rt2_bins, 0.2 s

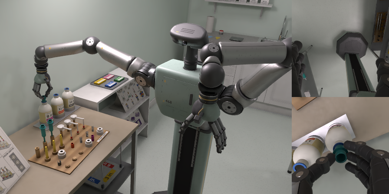R 308 -833 209, 8 1 -100, 98 -19 7, 18, tips 0 -17 144, 23 15 146, 0 18 146, -23 15 146. L 425 233 420, 0 0 -100, 0 -100 0, 126, tips 0 76 145, 23 -74 147, 0 -74 147, -23 -74 147. Base. Camera 1174 481 940, -75 -49 -44, -56 82 5

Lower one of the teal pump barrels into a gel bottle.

0 128 128 117 128 128 128 249 128 128 128 128 128 128 128 128 128 128 128 128 128 128 128 128 128 128 0 128 128 128 128 128 128 128 128 128 128 128 128 128 128 128
